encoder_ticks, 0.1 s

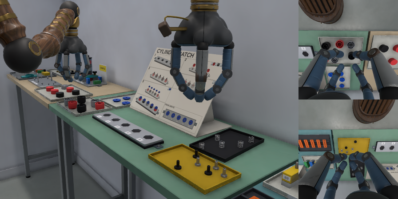R joints 85 66 -103 126 63 -94 -1, 487 -385 217, 0 0 -100, 72 70 0, 18, tips 0 -19 179, 18 0 178, 0 19 179, -18 0 178. L joints -58 26 94 121 -29 -115 -94, 488 379 137, 0 0 -100, -71 70 0, 46, tips 0 33 179, 33 0 179, 0 -33 179, -33 0 179. Torso joints 550. Base. Camera 11 -828 371, 58 77 -26, 80 -60 1
3010,2801,877,3487,2769,976,2040,18,0,-19,179,18,0,178,0,19,179,-18,0,178,1387,2346,3116,3419,1715,735,973,46,0,33,179,33,0,179,0,-33,179,-33,0,179,550,0,0,2048

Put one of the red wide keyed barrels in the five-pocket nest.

3009,2798,872,3480,2763,981,2037,18,0,-19,179,19,0,178,0,19,179,-19,0,179,1380,2358,3124,3416,1704,745,967,47,0,33,179,33,0,179,0,-33,179,-33,0,179,551,0,0,2048
